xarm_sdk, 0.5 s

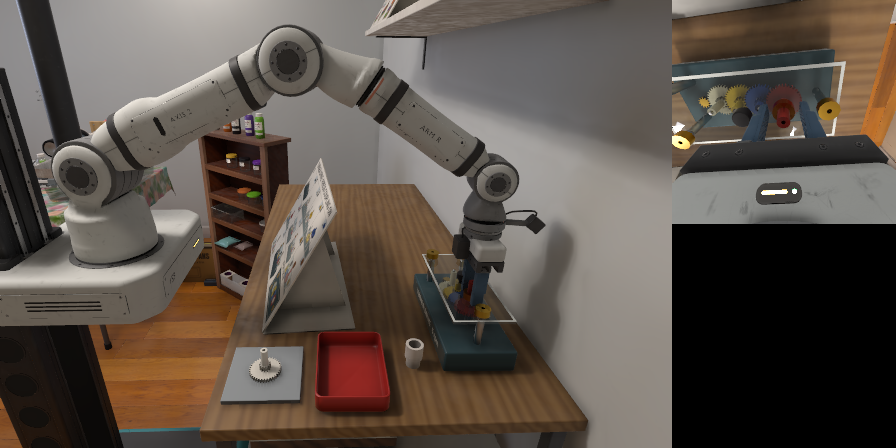R 741 -80 917, 0 1 -100, -2 -100 -1, 42. Base. Camera 459 -706 1324, 4 92 -39, 100 -4 1
arm.set_servo_cartesian([741.0, -79.6, 917.2, -179.5, 0.2, -1.2])
arm.set_gripper_position(324)
base.move(0.0, 0.0, 0.0)

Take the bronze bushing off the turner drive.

arm.set_servo_cartesian([741.1, -79.2, 921.8, -179.5, 0.2, -1.2])
arm.set_gripper_position(0)
